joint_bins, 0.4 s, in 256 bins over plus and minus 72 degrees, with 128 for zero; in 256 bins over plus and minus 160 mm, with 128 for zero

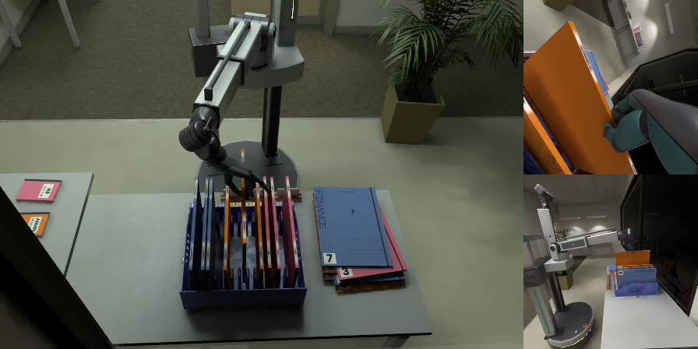R joints 25 98 262 -137 92 60, 788 -209 379, 44 -2 -90, 1 100 -2, 3, tips 19 49 117, 23 69 124, 4 65 125, -16 129 106, -27 76 107. Torso joints 713. Base. Camera 1532 -363 1359, -62 18 -76, 24 97 3

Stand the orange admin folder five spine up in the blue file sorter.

128 122 133 128 123 124 0 128 128 128 128 128 128 128 128 128 128 128 128 128 128 128 128 128 128 128
